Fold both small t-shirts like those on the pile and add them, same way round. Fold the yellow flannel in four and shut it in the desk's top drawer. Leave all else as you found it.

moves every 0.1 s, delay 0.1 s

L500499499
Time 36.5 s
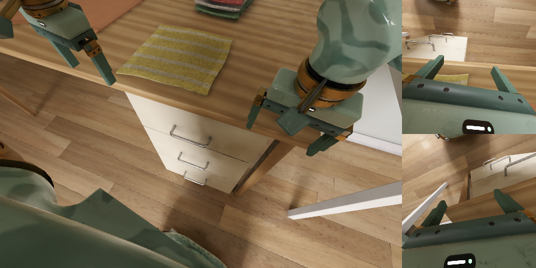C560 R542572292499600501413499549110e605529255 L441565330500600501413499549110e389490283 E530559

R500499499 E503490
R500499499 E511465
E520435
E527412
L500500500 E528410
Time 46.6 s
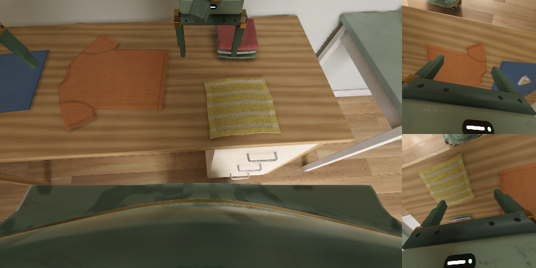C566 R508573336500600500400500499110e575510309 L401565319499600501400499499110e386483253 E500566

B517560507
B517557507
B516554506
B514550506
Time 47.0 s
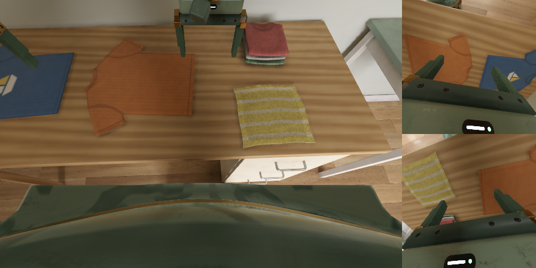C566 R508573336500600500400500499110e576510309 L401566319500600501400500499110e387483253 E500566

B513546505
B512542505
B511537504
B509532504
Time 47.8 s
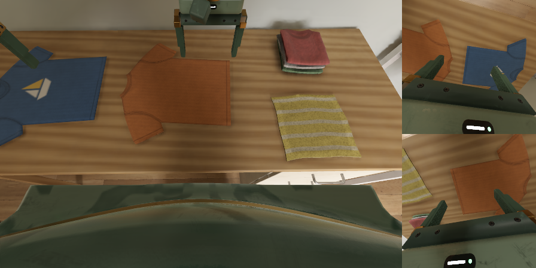C566 R508573336500600500400500499110e576510309 L401566319500600501400500499110e387483253 E500566

hold
hold
hold
hold
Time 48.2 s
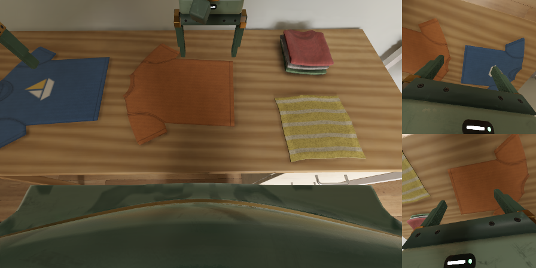C566 R508573336500600500400500499110e575510309 L401566319500600501400500499110e386483253 E500566

hold
hold
E502491
E506469
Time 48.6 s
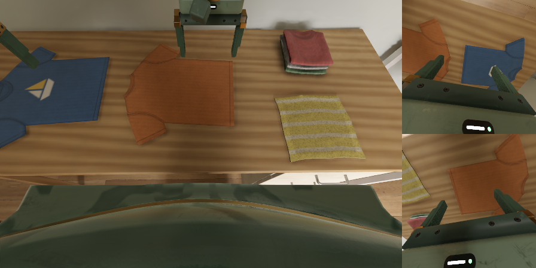C566 R508573336500600500400500499110e575510309 L401566319499600501400499499110e386483253 E500566

E510446
E512436
E510449
hold
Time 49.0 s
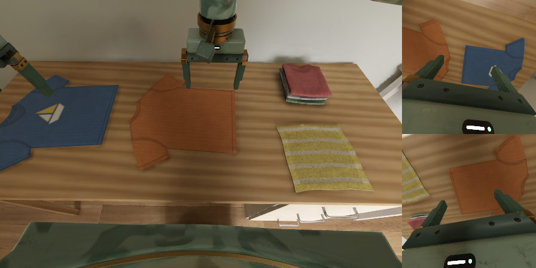C556 R511576333500600500400500502110e578513304 L404568319499600501400499503110e387486253 E502556

hold
hold
hold
hold
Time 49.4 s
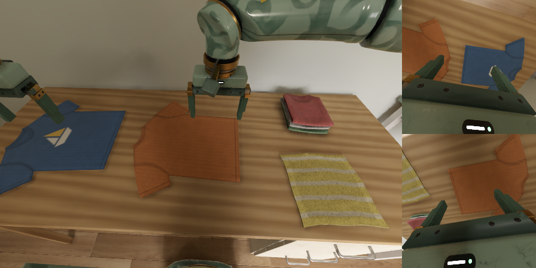C550 R513578331500600500400500505110e579515301 L406570320499600501400499505110e388488254 E503550

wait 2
L499500499
L494502496
L486505492500500499500
L479510486500500498500
L474516481499501498500e478521479
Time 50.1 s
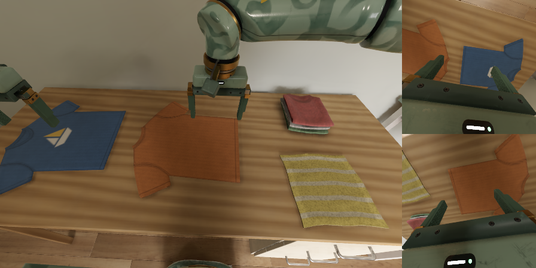C550 R513578331500600500400500505110e579515300 L402572317501600501400500505110e385490252 E503550

L474523477498502497500e475529478
L479532475498504495500e474537477
L487541474498508494500e475546479
L499548475497512493500e477555484
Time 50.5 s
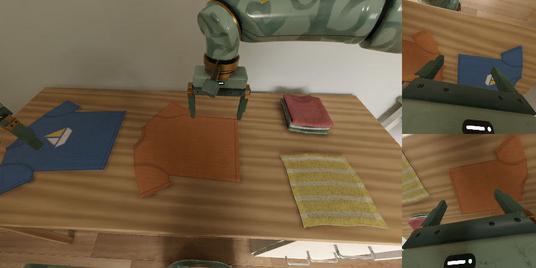C550 R513578331500600500400500505110e579515301 L392584308507600498401507509110e375502243 E503550

L514554479497517492500e481562493
L530556485497522491500e487564504
Re501500500 L544553491498527492500e494565515
L555547497500531493500e501564524
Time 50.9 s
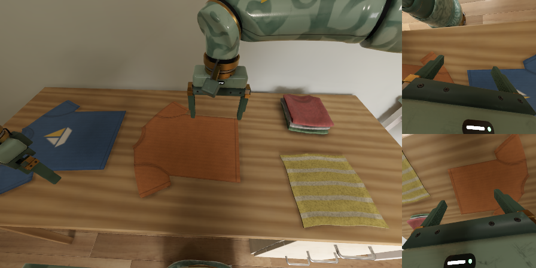C550 R513577331500600500400500505110e579514301 L400607300518598491409520536110e367527239 E503550

L563539503503535494500e509559533
L566530507505537496500e516548542
L565522508507538499500e522537547
L561513510508538501500e525526549
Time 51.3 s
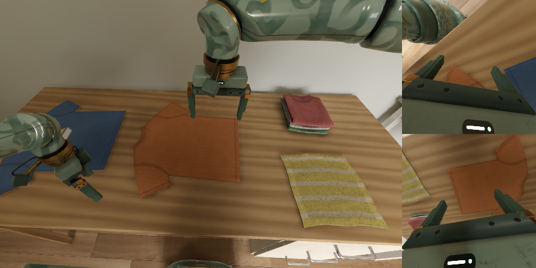C550 R513578331500600500400500505110e579515301 L427623302518597485441523578110e370552253 E503550

L553507509509536503500e527516547
L546503509510533504500e527509543
L537500508509528504500e525503536
L528498506508523504500e521499529
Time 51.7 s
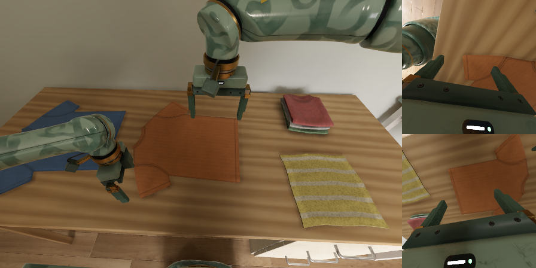C550 R513578331500600500400500505110e579514301 L449626307506599492488509599110e382560273 E503550

L519498505507517504500e516497521
L512498503505511503500e512498514
L506498502502506501500e505498506
L502499500
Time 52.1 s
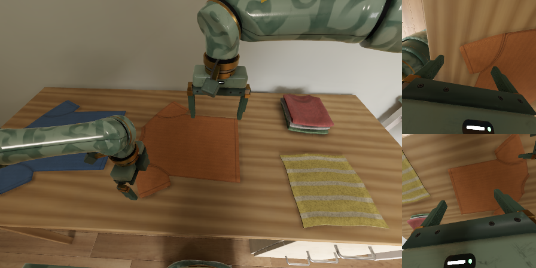C550 R513578331500600500400500505110e579514301 L457625309500600500511500599110e389560283 E503550

hold
hold
hold
R503508498500507500460 L500501499500499500460
R506516496500514500460 L500502499500500500460
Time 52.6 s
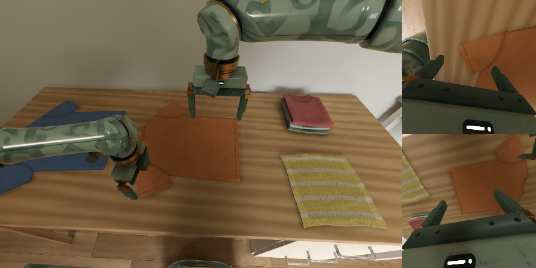C550 R513578331500600500400500506107e579515301 L457625309500600500511500599110e389560284 E503550

R507520495500517500460 L500503500500500500460
R507520495500517500464 L500503500500500500470
R507519495500517500500 L500503499
R507519496500517500500 L500503499
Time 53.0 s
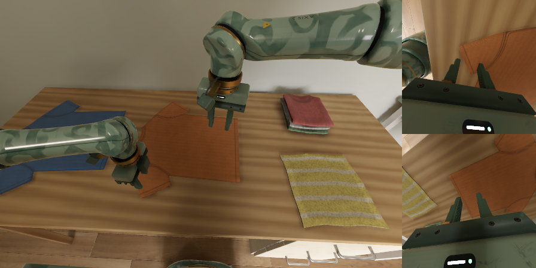C550 R516587329500600500405500530034e582519301 L457627309500600500511500599040e390560283 E503550

R507520496500517500500 L500503500
R507520495500516500500 L500502500
R508519495500516500500 L500502499
R507519495500517500500 L500503499
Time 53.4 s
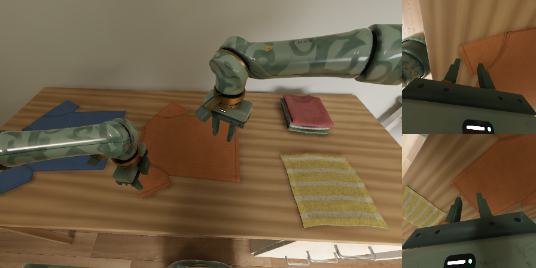C550 R519595328500600500415500553034e586525302 L457628309500600500511500599040e390561283 E503550

R507520495500517500500 L500503499
R507519496500517500500 L500502500
R507519496500516500500 L500502500
R507519496500516500500 L500503500
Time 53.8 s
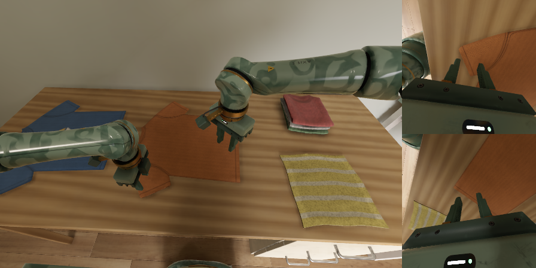C550 R522603326500600500429500571034e589531301 L457629309500600500511500599040e390562283 E503550

R507519495500517499500 L500503499
R507520495500517499500 L500503499
R507520496500516500500 L500503499
R507520496500516500500 L500503500
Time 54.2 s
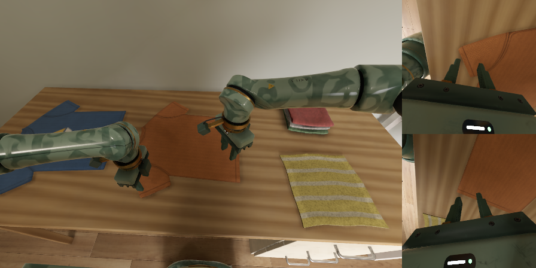C550 R525613325500600500451500587034e591537301 L457631309500600500511500599040e390562283 E503550

R507519495501517500500 L500502500
R507519495501517500500 L500502500
R507519495500517500500 L500502499
R507519496500516500500 L500503499
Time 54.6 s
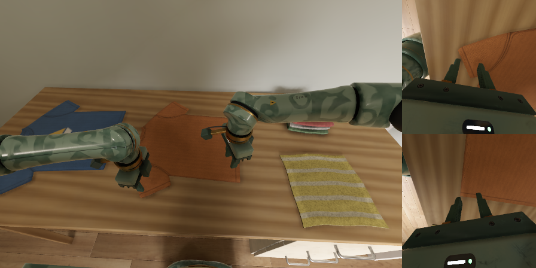C550 R528621323500600500474500597034e594543300 L457632309500600500511500599040e390563283 E503550

R507519496500517500500 L500503500
R507520496500517500500 L500503500
R507520496500516500500 L500502499
R506518496500515500500 L500502499500499500500
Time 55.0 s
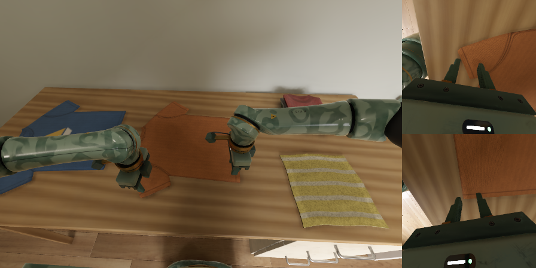C550 R531630321500600500499500600034e596550298 L457633309500600500511500599040e390564283 E503550

R504511497500510500500
hold
L500500500
hold
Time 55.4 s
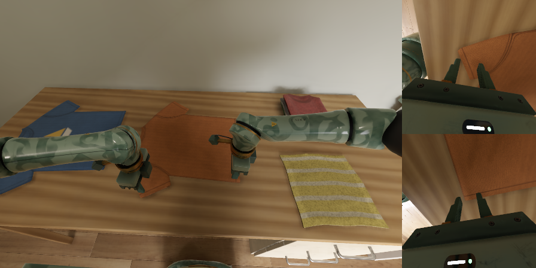C550 R533634320500600500511500599034e597554297 L457634309500600500510500599040e390564283 E503550

hold
hold
hold
R500499499
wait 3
R500509501 L500509499
R501518501 L500519499
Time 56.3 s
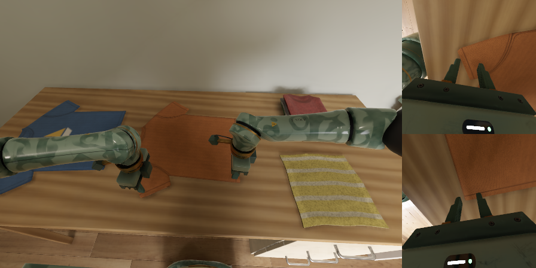C550 R533634320500600500511500599034e597554297 L457634309500600500510500599040e391564283 E503550

R501520500 L500520500
R500515501 L501514500
R500511500 L500510500
R500508500 L500508499
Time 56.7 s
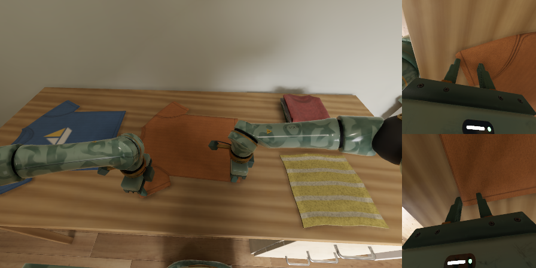C550 R533641321500600499511501599034e596558296 L457641309500600500510500599040e392568282 E503550

R500506500 L500506500
R500503500 L500504500
R500501499
hold
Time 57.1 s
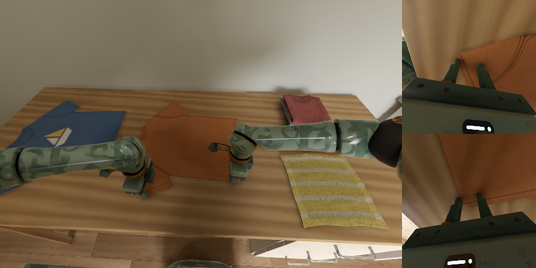C550 R533644321500600500511500599034e595560296 L457644309500600500510500599040e392569281 E503550

hold
hold
R500501500 L500502499
R500503500 L500503499
hold
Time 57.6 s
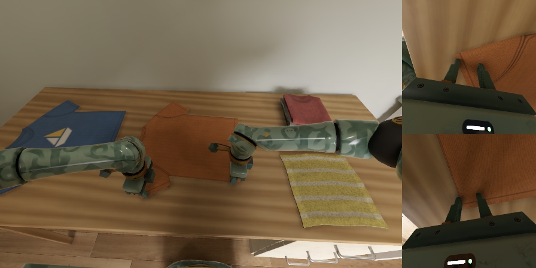C550 R533645321500600500511500599034e595560296 L457645309500600500510500599040e392570281 E503550

L500503500
R500502500500500500500
hold
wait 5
R500502500500500500493 L500503499500500500493
